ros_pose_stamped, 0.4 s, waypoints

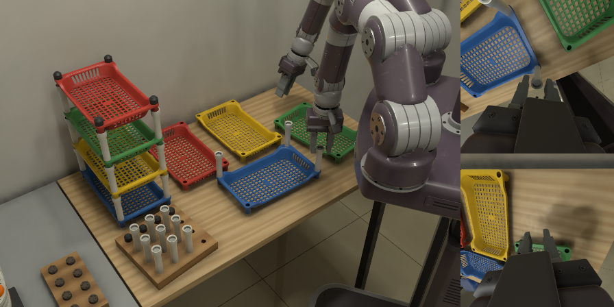R 450 -425 91, 28 16 -95, -29 -92 -25, 25. L 257 -131 125, 1 -1 -100, -95 -30 -1, 34. Base. Camera 92 994 1037, 28 -71 -64, -94 -35 -2
right_pose: {position: {x: 0.4499, y: -0.4247, z: 0.0914}, orientation: {x: -0.972, y: 0.164, z: -0.127, w: 0.106}}
right_gripper: {position: 0.0254}
left_pose: {position: {x: 0.2566, y: -0.1307, z: 0.1246}, orientation: {x: -0.807, y: 0.590, z: -0.006, w: 0.000}}
left_gripper: {position: 0.0337}
base: {forward: 0.0000, left: 0.0000, turn_left: 0.000}

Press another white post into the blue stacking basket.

right_pose: {position: {x: 0.4495, y: -0.4245, z: 0.0916}, orientation: {x: -0.972, y: 0.164, z: -0.128, w: 0.106}}
left_pose: {position: {x: 0.2840, y: -0.0861, z: 0.1543}, orientation: {x: -0.843, y: 0.537, z: -0.003, w: 0.001}}
base: {forward: 0.0000, left: 0.0001, turn_left: 0.000}
